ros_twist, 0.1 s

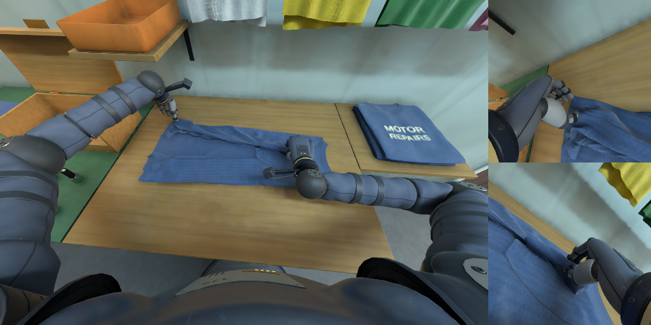R 497 -188 831, 54 -7 -84, 83 -12 55, 0, tips 16 42 122, 21 58 125, 4 57 124, -13 53 122, -28 55 109. L 702 261 841, 0 0 -100, -96 -29 0, 29, tips 15 -26 124, 21 -70 125, 4 -71 125, -12 -69 122, -28 -72 110. Base. Head -3 54. Camera 123 -4 1292, 58 -3 -81, -5 -100 0

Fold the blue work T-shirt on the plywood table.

right_twist: {linear: {x: 0.000, y: 0.000, z: 0.000}, angular: {x: 0.00, y: 0.00, z: 0.00}}
right_gripper: {position: 0.000}
right_thumb: {thumb_x: 0.000, thumb_y: 0.000, thumb_z: 0.000}
right_index: {index_x: 0.000, index_y: 0.000, index_z: 0.000}
right_middle: {middle_x: 0.000, middle_y: 0.000, middle_z: 0.000}
right_ring: {ring_x: 0.000, ring_y: 0.000, ring_z: 0.000}
right_little: {little_x: 0.000, little_y: 0.000, little_z: 0.000}
left_twist: {linear: {x: 0.009, y: -0.003, z: -0.041}, angular: {x: 0.00, y: 0.00, z: 0.00}}
left_gripper: {position: 0.026}
left_thumb: {thumb_x: 0.000, thumb_y: 0.000, thumb_z: 0.000}
left_index: {index_x: 0.000, index_y: 0.015, index_z: 0.003}
left_middle: {middle_x: 0.000, middle_y: 0.000, middle_z: 0.000}
left_ring: {ring_x: 0.000, ring_y: 0.000, ring_z: 0.000}
left_little: {little_x: 0.000, little_y: 0.000, little_z: 0.000}
cmd_vel: {linear: {x: 0.000, y: 0.000}, angular: {z: 0.00}}
head: {pan: 0.00, tilt: 0.00}
